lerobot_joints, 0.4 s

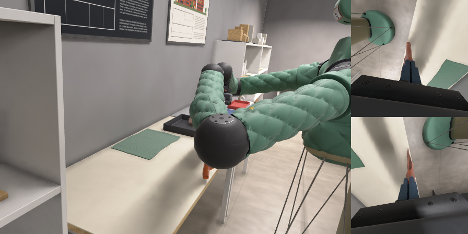R joints 71 22 -75 124 78 -99 7, 539 94 292, 0 12 -99, -100 0 0, 2. L joints 67 60 -67 136 -94 91 165, 538 197 296, 0 -17 -99, 100 2 0, 2. Torso joints 781. Base. Camera 246 1229 618, 38 -88 -28, -91 -42 8
{"right_j1.pos": 71.1, "right_j2.pos": 22.4, "right_j3.pos": -74.8, "right_j4.pos": 124.3, "right_j5.pos": 78.1, "right_j6.pos": -99.1, "right_j7.pos": 7.5, "right_grip.pos": 2, "left_j1.pos": 66.6, "left_j2.pos": 59.6, "left_j3.pos": -67.1, "left_j4.pos": 136.4, "left_j5.pos": -94.3, "left_j6.pos": 90.7, "left_j7.pos": 165.3, "left_grip.pos": 2, "t1.pos": 780.9, "forward.pos": 0.0, "left.pos": 0.0, "turn_left.pos": 0.0}

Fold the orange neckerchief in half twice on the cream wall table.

{"right_j1.pos": 71.1, "right_j2.pos": 22.4, "right_j3.pos": -74.8, "right_j4.pos": 124.3, "right_j5.pos": 78.1, "right_j6.pos": -99.2, "right_j7.pos": 7.5, "right_grip.pos": 0, "left_j1.pos": 66.6, "left_j2.pos": 59.6, "left_j3.pos": -67.1, "left_j4.pos": 136.4, "left_j5.pos": -94.3, "left_j6.pos": 90.7, "left_j7.pos": 165.3, "left_grip.pos": 0, "t1.pos": 780.6, "forward.pos": -0.2, "left.pos": 0.0, "turn_left.pos": 0.0}
